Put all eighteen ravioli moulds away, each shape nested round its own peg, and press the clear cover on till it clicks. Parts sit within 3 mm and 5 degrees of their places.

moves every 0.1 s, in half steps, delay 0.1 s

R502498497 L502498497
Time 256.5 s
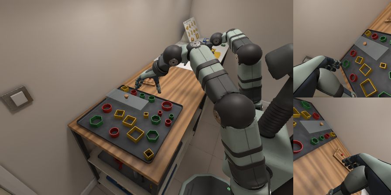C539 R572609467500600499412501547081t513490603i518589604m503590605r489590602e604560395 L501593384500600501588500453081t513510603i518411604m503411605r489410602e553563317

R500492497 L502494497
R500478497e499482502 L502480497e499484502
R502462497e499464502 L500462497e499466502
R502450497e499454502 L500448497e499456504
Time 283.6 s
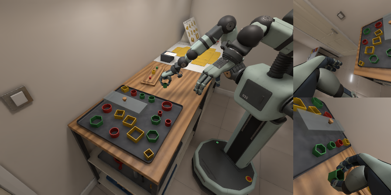C539 R531645475500600500405500532023t513521604i520556605m506556605r491535547e606548470 L556578365500600501594500534081t513510603i518411604m503411605r489410602e642548359

R494496609502518501500
R494496609500518500500
R492498608500520500500
R494498609502520501500e481518528
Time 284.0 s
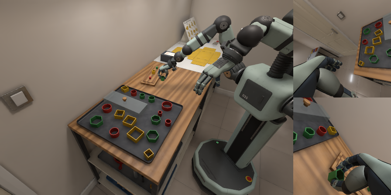C539 R529645498500600499410500544023t513521604i520556605m506556605r491535547e605551480 L556578365500600501594500534081t513510603i518411604m503411605r489410602e642548359

R495498608503520500500e477520520
R493496606500520500500e476524527
R493498606500520500500
R494498609502518501500
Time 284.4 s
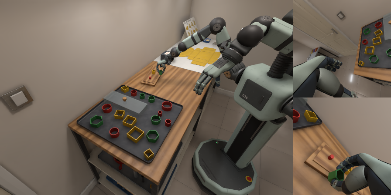C539 R527645521500600500418500557023t513521604i520556605m506556605r491535547e601555486 L556578365500600501594500534081t513510603i518411604m503411605r489410602e642548359

R492498608502518501500
R492496608502520501500
R493498606500520500500
R495504605500518500500
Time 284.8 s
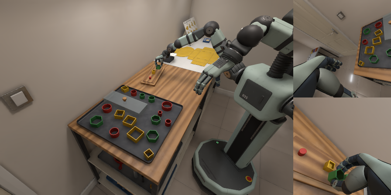C539 R525645544500600500427500568023t513521604i520556605m506556605r491535547e597563495 L556578365500600501594500534081t513510603i518411604m503411605r489410602e642548359

R495512595502518501500t502511498r500501500
R496520580502516501500
R498528554502512501500
R499530530
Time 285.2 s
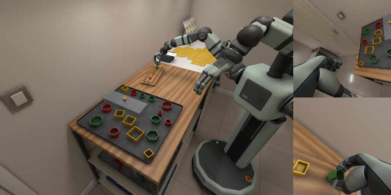C539 R523649563501600500435500576023t514521605i520556605m506556605r491536547e592573503 L556578365500600501594500534081t513510603i518411604m503411605r489410602e642548359

R501518511502504501500
hold
hold
hold
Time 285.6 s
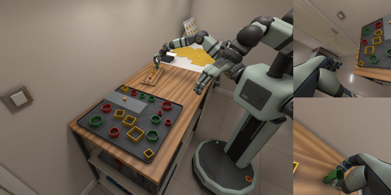C539 R523653565500600501437500578023t514521605i520556605m506556605r491536547e591575504 L556578365500600501594500534081t513510603i518411604m503411605r489410602e642548359

hold
hold
R502498497
hold
hold
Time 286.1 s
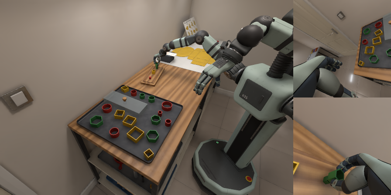C539 R523653565500600501437500578023t514521605i520556605m506556605r491536547e591575504 L556578365500600501594500534081t513510603i518411604m503411605r489410602e642548359

hold
R504496498499496502500
R505496496496492502500
R507500498497492500500
R507502498
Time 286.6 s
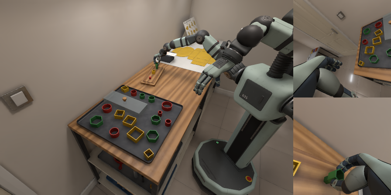C539 R523653565500600499434501575023t514521605i520556605m506556605r491536547e592575505 L556578365500600501594500534081t513510603i518411604m503411605r489410602e642548359

R504506498
R501508498
R501508498
R503508500
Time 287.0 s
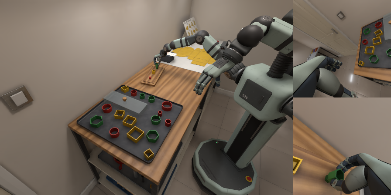C539 R523655565500600499434501575023t514521605i520556605m506556605r491536547e592576506 L556578365500600501594500534081t513510603i518411604m503411605r489410602e642548359

R504508498
R504510498t500512497m499495499
R502510497
R503510500
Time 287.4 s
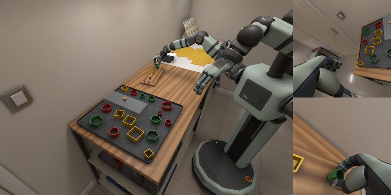C539 R524657565500600499434501575023t514521605i520556605m505556605r491536547e592577506 L556578365500600501594500534081t513510603i518411604m503411605r489410602e642548359

R503508500
R503508500
R502506497
hold
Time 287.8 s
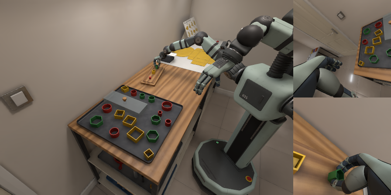C539 R524659565500600499434501575023t513521605i520556605m505556605r491536547e591578506 L556578365500600501594500534081t513510603i518411604m503411605r489410602e642548359

hold
hold
R503498500t500506499i499497499m500497499
R503500500t500499500i500499500m500499500
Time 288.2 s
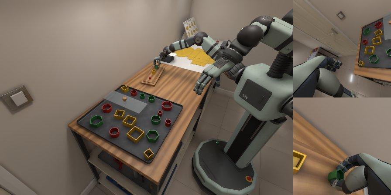C539 R524659565500600499434501575023t513521605i520557605m505556605r491536547e591578506 L556578365500600501594500534081t513510603i518411604m503411605r489410602e642548359

Ri500501500m500501500
hold
Rt500500499i500502500m500502500
R503494500t500499500m500502500
R503478500t500495500i500505500m500505500
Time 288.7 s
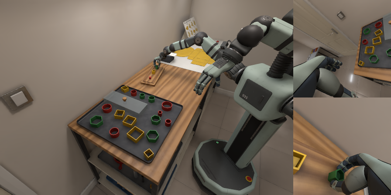C539 R524660565500600499434501575027t513519604i520559605m505558606r491536547e591578507 L556578365500600501594500534081t513510603i518411604m503411605r489410602e642548359

R502460497m500505500r500499504
R502446491499498502500t500497500r500498505
R501442483500496500500t499500500i500501500m500501500r500498506
R489454459500490500500t500497500i500503500m500503500r500499504
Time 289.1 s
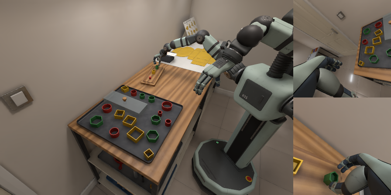C539 R523650564499600499433501574035t513515604i520563605m505563606r492534552e593573504 L556578365500600501594500534081t513510603i518411604m503411605r489410602e642548359

R480472431500486500500t500495500i500506500m500506500r500499503
R473488411500484500500
R471492401500482500500r500500501
R470496398500480500500r500500501
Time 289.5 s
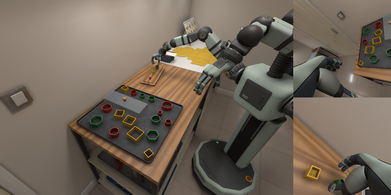C539 R519647550500600499426501567045t513511605i520568605m505568606r492533555e593568499 L556578365500600501594500534081t513510603i518411604m503411605r489410602e642548359

R470498398500480500500
R470498398500482500500
R470498398500482500500
R469498397500480500500
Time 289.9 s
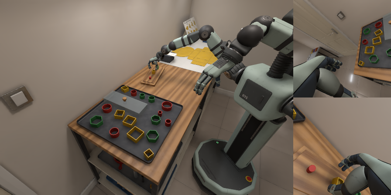C539 R511647526500600499416501555046t513510604i520569605m505569606r492534555e591564488 L556578365500600501594500534081t513510603i518411604m503411605r489410602e642548359

R469498397500480500500
R471498397500480500500
R470496398502480501500
R470498398502480501500
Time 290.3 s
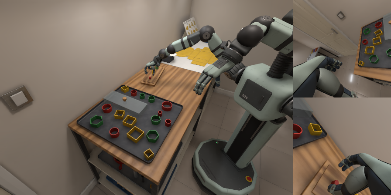C539 R505647507500600500410500544046t513510604i520569605m505569606r492534555e589563481 L556578365500600501594500534081t513510603i518411604m503411605r489410602e642548359

R470498398500482500500
R470498398500482500500
R470500398499480502500
R470508398499480502500
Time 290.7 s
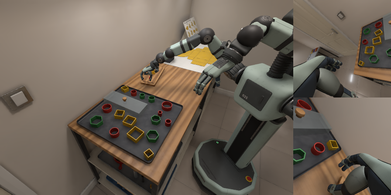C539 R497647483500600500404500529046t513510604i520569605m505569606r492534555e585564469 L556578365500600501594500534081t513510603i518411604m503411605r489410602e642548359

R471516404500482500500
R477530419500482500500
R484542437500484500500
R489546461500488500500
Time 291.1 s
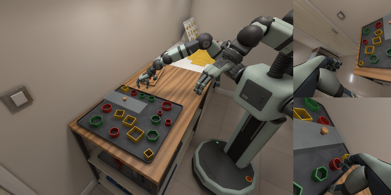C539 R492653466500600500401500517046t513510604i520569605m505569606r492534555e580570462 L556578365500600501594500534081t513510603i518411604m503411605r489410602e642548359

R496540482
R502522494499496502500
R504506498
hold
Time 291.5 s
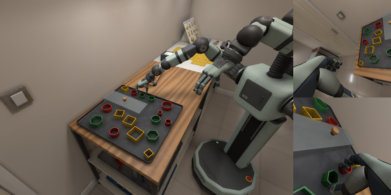C539 R491659464500600500401500513046t513510604i520569605m505569606r492534555e578573462 L556578365500600501594500534081t513510603i518411604m503411605r489410602e642548359

hold
R501510498
R500522500502502501500t500502500i500498500m500498500
R500530500t500505500i500495500m500495500
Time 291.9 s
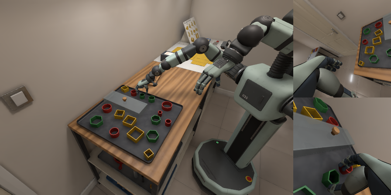C539 R491661464500600500401500513046t513510604i520569605m505569606r492534555e577574462 L556578365500600501594500534081t513510603i518411604m503411605r489410602e642548359

R501526498t500505500m500495500
R503516500t500505500i500495500m500494500
R503504500500500500500t500504500i500495500m500494500
Rt500504500i500495500m500494500
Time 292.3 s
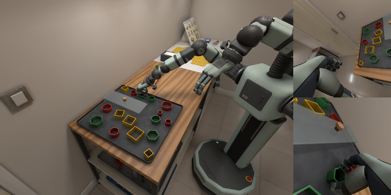C539 R491665464500600500401500514034t513516605i520562605m505562606r492534555e575577461 L556578365500600501594500534081t513510603i518411604m503411605r489410602e642548359

R504498498t500499500i500495500m500499500
Rt500503500i499499500m500498499
Rt500509498i499498499m500496498r500500498
R503496500t501514497i499496499m500495498
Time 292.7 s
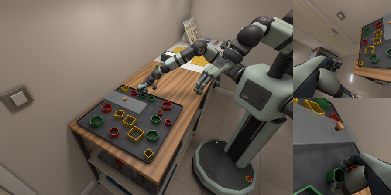C539 R491665464500600500401500514032t513515605i520560606m505560605r492534555e575577461 L556578365500600501594500534081t513510603i518411604m503411605r489410602e642548359

R503480500r500500497
R503460500i500494499m500494498
R504444498m500493498r500500498
R506436502t500511498i499493499r500500498
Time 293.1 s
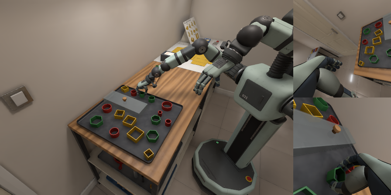C539 R491659464500600500401500514031t513517604i520561605m505561605r492534552e578573461 L556578365500600501594500534081t513510603i518411604m503411605r489410602e642548359

R511432519500506500500
R516434541500514500500r500500498
R523452568500520500500
R530470589500520500500r500501498
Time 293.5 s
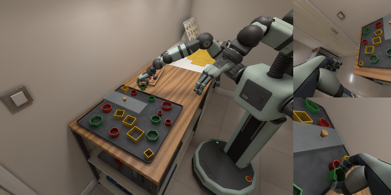C539 R493647470500600500402500520031t513517604i520560606m505560605r492534550e582568463 L556578365500600501594500534081t513510603i518411604m503411605r489410602e642548359

R535488601500520500500
R537494602500520500500
R537498599500522500500r500501498
R535496598500522500500
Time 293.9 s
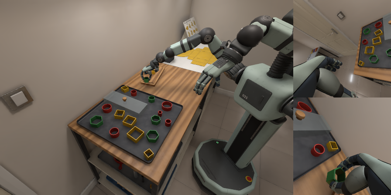C539 R499645491500600500406500535031t513517604i520560606m505560605r492535549e586563471 L556578365500600501594500534081t513510603i518411604m503411605r489410602e642548359

R535498601501522498500
R535498601501520498500
R535498601502520501500
R535496601502520501500
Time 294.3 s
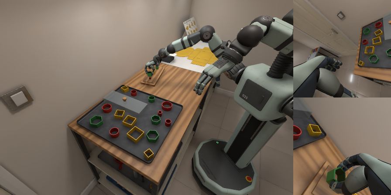C539 R507645514500600500413500550031t513517604i520560606m505560605r492535547e590563482 L556578365500600501594500534081t513510603i518411604m503411605r489410602e642548359

R535496601500522500500
R535498601500522500500
R537498599500520500500
R537498599502520501500
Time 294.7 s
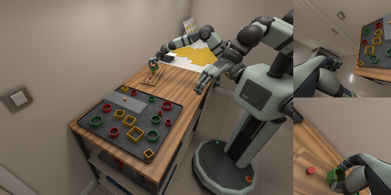C539 R514645536500600500422500563031t513517604i520560606m505560605r492535547e592565491 L556578365500600501594500534081t513510603i518411604m503411605r489410602e642548359

R535498601502522501500
R535500598500522500500
R532506589500518500500
R528512578500516500500
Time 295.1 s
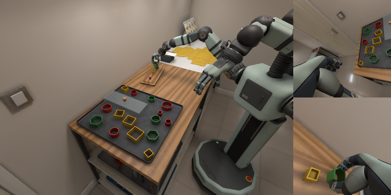C539 R520646554500600500431500572031t513517604i520560606m505560605r492535547e593568498 L556578365500600501594500534081t513510603i518411604m503411605r489410602e642548359

R521518557502512501500
R516520535502508501500
R509514515
hold
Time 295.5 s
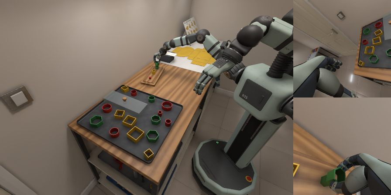C539 R523650565500600500437500578031t513517604i520560606m505560605r492535547e592574504 L556578365500600501594500534081t513510603i518411604m503411605r489410602e642548359

hold
hold
hold
R503500500499498502500
R504502498498494503500
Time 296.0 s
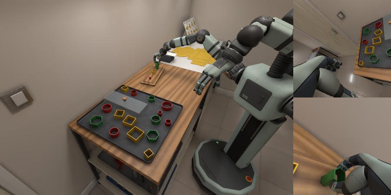C539 R523650565500600500437500577031t513517604i520560606m505560605r492535547e592574504 L556578365500600501594500534081t513510603i518411604m503411605r489410602e642548359

R504504498
R504506498
R502508497
R502508497
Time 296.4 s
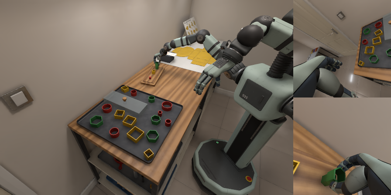C539 R523652565498600499435500576031t513517604i520560606m505560605r492535547e593575505 L556578365500600501594500534081t513510603i518411604m503411605r489410602e642548359

R503508500
R503508500
R503508500
R504508498
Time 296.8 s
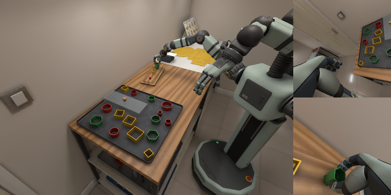C539 R523654565498600499435500576031t513517604i520560606m505560605r492535547e593576506 L556578365500600501594500534081t513510603i518411604m503411605r489410602e642548359

R504508498
R501508498
R501508498
R501508498499502502500
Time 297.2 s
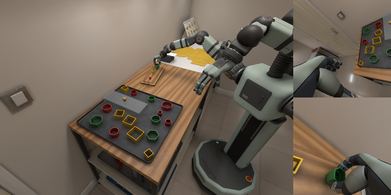C539 R523656565499600499435500576031t513517604i520560606m505560605r492535547e592576506 L556578365500600501594500534081t513510603i518411604m503411605r489410602e642548359

R502508497
R501506498502502501500
R503506500
R504506498500502500500
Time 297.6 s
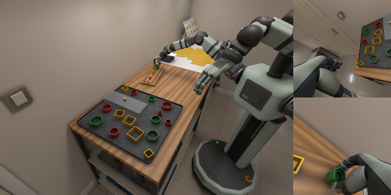C539 R523659565498600499436499577031t513517604i520560606m505560605r492535547e591578506 L556578365500600501594500534081t513510603i518411604m503411605r489410602e642548359

R504504498t501512498i500494499m499494499r500501500
hold
hold
hold
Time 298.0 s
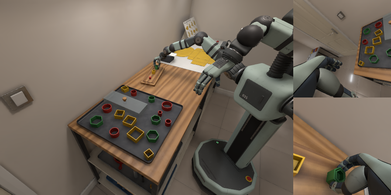C539 R523659565498600499436499577031t513517604i520560606m504560606r492536547e591578507 L556578365500600501594500534081t513510603i518411604m503411605r489410602e642548359

Rt500506499i500497499m500497499
R501500498t500499500i499500500m501500500
Ri500501500m500501500
Ri500501500
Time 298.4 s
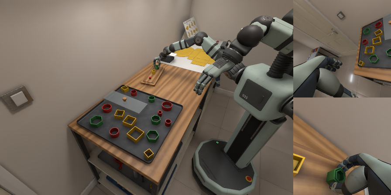C539 R523660565498600499436499577034t513515604i520561606m504561606r492536547e591578506 L556578365500600501594500534081t513510603i518411604m503411605r489410602e642548359

Rt500499500i500501500m500501500
R504494498i500502500m500502500
R504478498t500495500i500505500m500505500
R504458498i500506500m500506500r500499504
R502444491500498500500t500498500i500504500
R500442480500494500500t500501500i500501500m501501500r500499504
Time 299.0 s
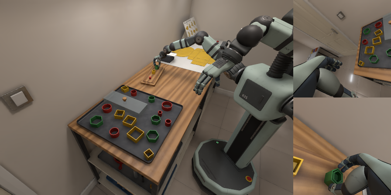C539 R523655565498600499436499577043t512511604i520567606m505567606r492536549e593575505 L556578365500600501594500534081t513510603i518411604m503411605r489410602e642548359

R497456452500488500500t500498500i500503500m501503500r500499504
R493474424500484500500t500495500i500506500m500506500r500499504
R489488403500482500500
R487494393501480498500r500499502
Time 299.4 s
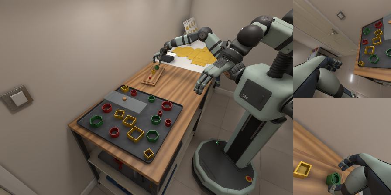C539 R522647556498600499431499572048t512509604i520570606m505570606r492534553e595569501 L556578365500600501594500534081t513510603i518411604m503411605r489410602e642548359

R486496391501478498500t500498500
R486498391500478500500r500500501
R488498389500478500500
R488498389500478500500
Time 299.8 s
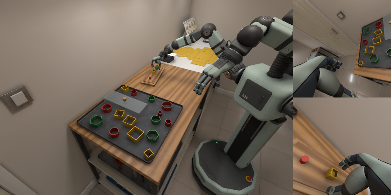C539 R518647531499600499419499559055t512506604i520573606m505573606r492534555e595560489 L556578365500600501594500534081t513510603i518411604m503411605r489410602e642548359

R488498389500478500500
R486498391500478500500
R486498391500478500500
R486498391500478500500
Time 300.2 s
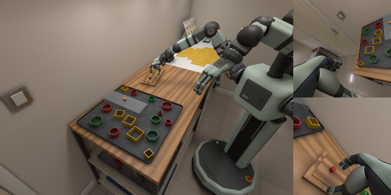C539 R516647511499600500412499547055t512506604i520573606m505573606r492534556e595558482 L556578365500600501594500534081t513510603i518411604m503411605r489410602e642548359

R488498389500478500500
R488498389501478498500
R488498389501478498500
R488500389498478499500
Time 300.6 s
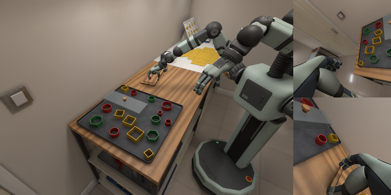C539 R512647488499600500406499533055t512506604i520573606m505573606r492534556e594556472 L556578365500600501594500534081t513510603i518411604m503411605r489410602e642548359

R486508391498478499500
R487516396500480500500
R489530410500480500500
R492542428500482500500
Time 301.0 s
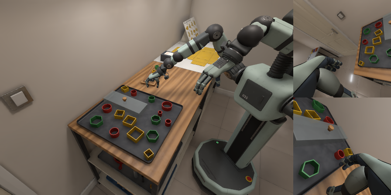C539 R509649463500600500401500516055t512506604i520573606m505573606r492534556e590558461 L556578365500600501594500534081t513510603i518411604m503411605r489410602e642548359

R498546458500488500500
R500540480499492502500
R502524494
hold
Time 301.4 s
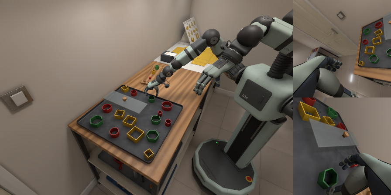C539 R508658455500600500400500508055t512506604i520573606m505573606r492534556e587562458 L556578365500600501594500534081t513510603i518411604m503411605r489410602e642548359

hold
hold
R501510498
R498522499t500502500i500499500m500498500
